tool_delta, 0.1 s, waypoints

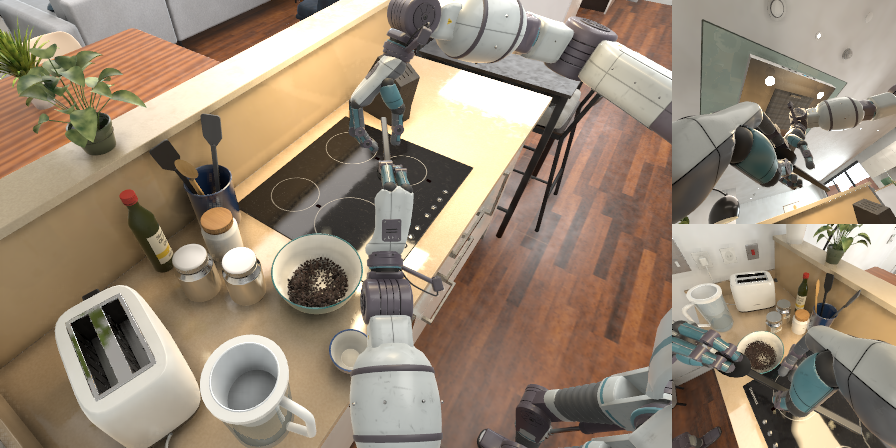R 102 529 715, 28 89 -37, -96 28 -7, 28, tips 22 34 153, 30 82 155, 6 83 154. L 108 532 601, 0 11 99, 1 99 -11, 2, tips 21 -46 152, 29 -68 154, 6 -68 154. Camera 861, 0 75 66, 100 0 0

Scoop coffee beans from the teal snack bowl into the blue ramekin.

R500497506487492502498t500502500i500498500m500499500 L501499500499500501498t503471488i500520491m500512494
